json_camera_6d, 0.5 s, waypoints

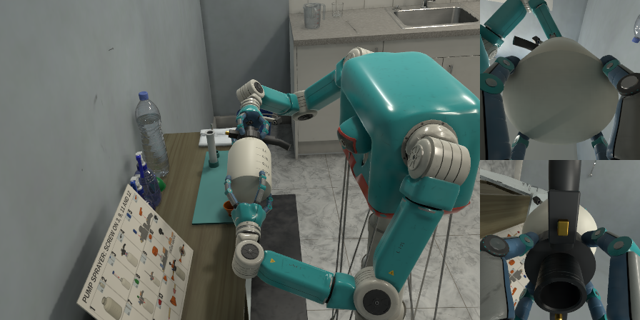R 28 -57 1326, -2 73 -68, -52 -59 -62, 65, tips 0 -39 122, 39 0 122, 0 40 122, -40 0 122. L 24 73 1204, 3 -73 69, -53 57 63, 108, tips 0 62 124, 61 0 123, 0 -60 124, -60 0 123. Base. Camera 981, -8 -84 -53
{"right": {"position": [0.028, -0.057, 1.326], "rotation": [0.852, -0.342, -0.397, -0.523, -0.589, -0.615], "gripper": 0.065, "thumb": [0.000, -0.039, 0.122], "index": [0.039, 0.000, 0.122], "middle": [0.000, 0.040, 0.122], "ring": [-0.040, 0.000, 0.122]}, "left": {"position": [0.024, 0.073, 1.204], "rotation": [0.849, 0.378, 0.369, -0.528, 0.572, 0.627], "gripper": 0.108, "thumb": [0.000, 0.062, 0.124], "index": [0.061, 0.000, 0.123], "middle": [0.000, -0.060, 0.124], "ring": [-0.060, 0.000, 0.123]}, "base": [0.000, 0.000, 0.000]}

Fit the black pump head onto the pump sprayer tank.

{"right": {"position": [0.029, -0.057, 1.326], "rotation": [0.231, -0.666, -0.709, -0.973, -0.170, -0.157], "gripper": 0.051, "thumb": [0.000, -0.004, 0.107], "index": [-0.009, 0.001, 0.094], "middle": [-0.002, -0.009, 0.094], "ring": [0.009, 0.001, 0.095]}, "left": {"position": [0.023, 0.074, 1.203], "rotation": [0.002, 0.683, 0.731, -1.000, -0.014, 0.015], "gripper": 0.093, "thumb": [0.000, 0.020, 0.121], "index": [0.000, 0.002, 0.108], "middle": [0.000, -0.001, 0.108], "ring": [0.001, 0.002, 0.107]}, "base": [0.000, 0.000, 0.000]}
